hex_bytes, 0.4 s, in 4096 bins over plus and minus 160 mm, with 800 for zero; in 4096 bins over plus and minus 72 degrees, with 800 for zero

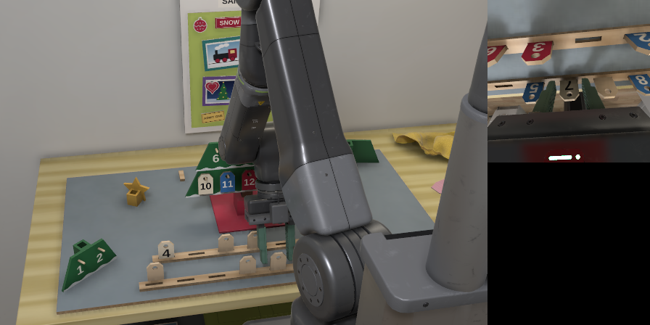R 77 797 939, 7 93 -35, 98 0 20, 42. Base. Camera 838, 1 53 85, 100 -1 0

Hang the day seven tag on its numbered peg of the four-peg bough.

801800805800800800FBE800800800
